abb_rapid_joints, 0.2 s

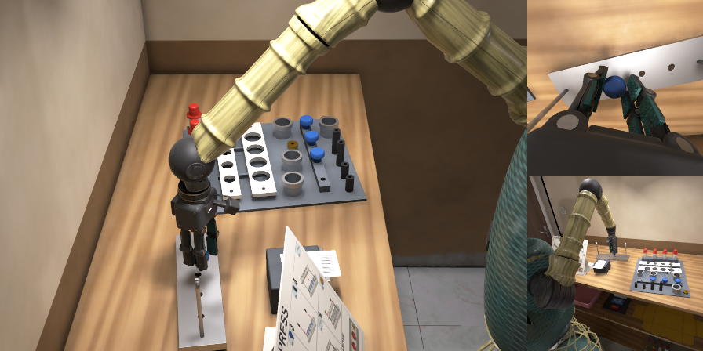R joints 135 -14 26 89 -12 -46 38, 745 139 85, -1 0 -100, 3 100 0, 35. Torso joints 589. Base. Camera 200 1129 1088, 31 -75 -59, -93 -37 -2
MoveAbsJ [135.0,-14.4,26.0,88.8,-11.9,-45.9,38.3], vmax, fine, tool0;
g_MoveTo 35.0;
Set_torso [588.7];
Set_base [0.0,0.0,0.0];

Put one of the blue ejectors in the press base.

MoveAbsJ [133.6,-14.7,25.6,87.7,-12.1,-45.7,38.1], vmax, fine, tool0;
g_MoveTo 1.5;
Set_base [0.1,0.0,0.0];
